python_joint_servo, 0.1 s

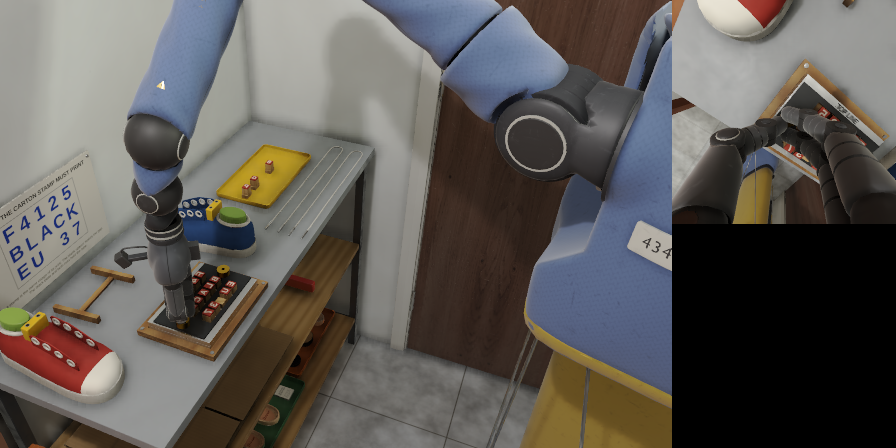R joints -5 123 -37 121 -39 9 -115, 414 -709 892, 0 0 -100, -64 -77 0, 0, tips 0 -7 176, 15 6 177, -15 6 177. Torso joints 687. Base. Camera 856 -39 1670, -64 -47 -60, -61 80 2
arm.servo_j([-0.086, 2.141, -0.642, 2.109, -0.682, 0.161, -2.002])
arm.gripper.move(0.000)
arm.move_thumb(0.000, -0.007, 0.176)
arm.move_index(0.015, 0.006, 0.177)
arm.move_middle(-0.015, 0.006, 0.177)
torso.move(0.687)
base.move(0.000, 0.000, 0.000)

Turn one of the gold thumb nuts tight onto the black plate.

arm.servo_j([-0.123, 2.174, -0.648, 2.116, -0.628, 0.168, -2.425])
arm.move_thumb(0.000, -0.006, 0.175)
arm.move_index(0.015, 0.005, 0.177)
arm.move_middle(-0.015, 0.005, 0.177)
